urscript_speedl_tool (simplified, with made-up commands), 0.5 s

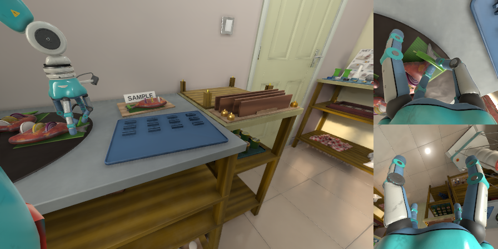R 434 -92 -163, 0 100 0, -77 0 64, 126, tips 0 -73 123, 72 0 123, 0 72 123, -72 0 123. L -334 183 390, 0 100 1, 92 -1 39, 5, tips 0 9 122, 76 0 122, 0 -10 123, -76 0 121. Base. Head 40 27. Camera 221, 0 45 89, 100 0 0

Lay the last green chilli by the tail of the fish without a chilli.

right: speedl(in_tool([0.000, 0.000, 0.000, 0.00, 0.00, 0.00]), a=5)
right: rq_move(0)
right: set_thumb([0.000, 0.000, 0.000])
right: set_index([0.000, 0.000, 0.000])
right: set_middle([0.000, 0.000, 0.000])
right: set_ring([0.000, 0.000, 0.000])
left: speedl(in_tool([0.000, -0.001, 0.011, 0.00, 0.00, 0.00]), a=5)
left: rq_move(255)
left: set_thumb([0.000, 0.000, 0.000])
left: set_index([0.000, 0.000, 0.000])
left: set_middle([0.000, 0.000, 0.000])
left: set_ring([0.000, 0.000, 0.000])
set_base([0.000, 0.000, 0.000])
set_head([0.00, 0.00])
